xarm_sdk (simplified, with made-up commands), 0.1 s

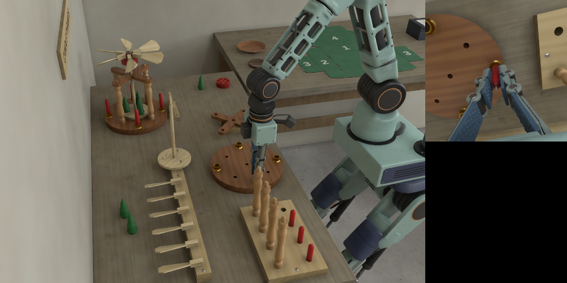R 425 45 74, 0 0 -100, 0 100 0, 13. Base. Camera 823 1000 900, -22 -79 -58, -96 27 -1
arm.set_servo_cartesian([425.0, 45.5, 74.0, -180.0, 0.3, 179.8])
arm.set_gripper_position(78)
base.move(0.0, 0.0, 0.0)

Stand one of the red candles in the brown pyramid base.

arm.set_servo_cartesian([424.5, 45.6, 65.8, -180.0, 0.2, 179.8])
arm.set_gripper_position(0)
base.move(0.1, -0.1, 0.0)
